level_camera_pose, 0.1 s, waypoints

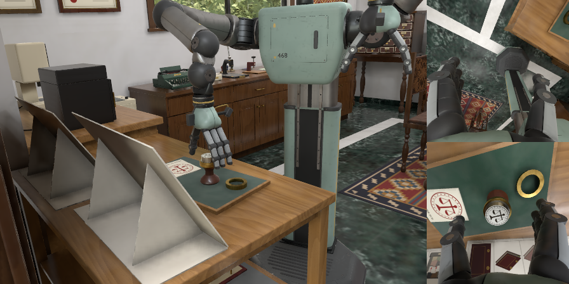R -39 350 978, -1 100 0, 63 0 -78, 126, tips 0 -73 146, 23 74 147, 0 70 148, -23 75 146. L 409 116 929, 0 100 0, -89 0 46, 126, tips 0 76 145, 23 -74 147, 0 -74 147, -23 -74 147. Base. Camera 447, -2 30 95, 100 6 0
R490587495499600500563500422126t500500500i500500500m500500500r500500500 L602529482500600500411500546126t500500500i500500500m500500500r500500500 B500500500

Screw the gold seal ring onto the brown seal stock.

R490586495499600500567500425126t500501499i500497500m500500499r500497500
